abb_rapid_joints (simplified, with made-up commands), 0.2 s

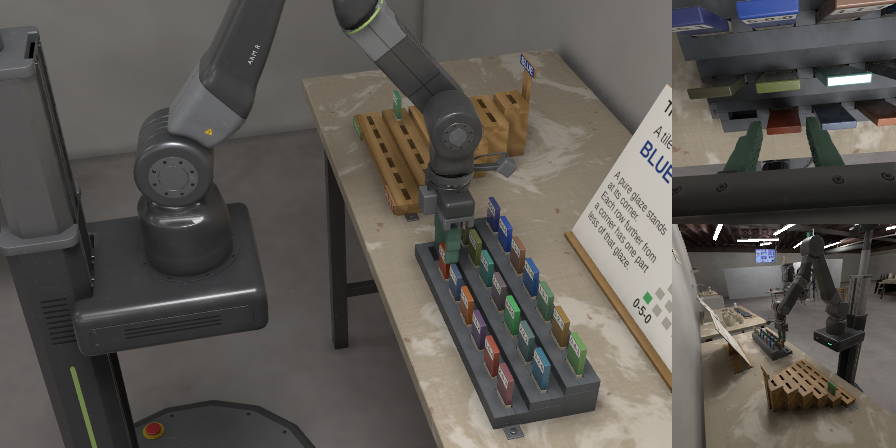R joints 6 38 103 0 39 -6, 466 -107 903, 0 0 -100, 0 -100 0, 45. Torso joints 487. Base. Camera 88 -1206 1802, 14 79 -59, 98 -20 -3
MoveAbsJ [5.9,37.9,102.8,0.1,39.1,-6.0], v10, fine, tool0;
g_MoveTo 44.9;
Set_torso [487.4];
Set_base [0.0,0.0,0.0];

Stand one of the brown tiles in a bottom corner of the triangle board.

MoveAbsJ [5.9,39.9,103.1,0.2,36.9,-6.4], v80, fine, tool0;
Set_base [0.0,0.1,0.0];
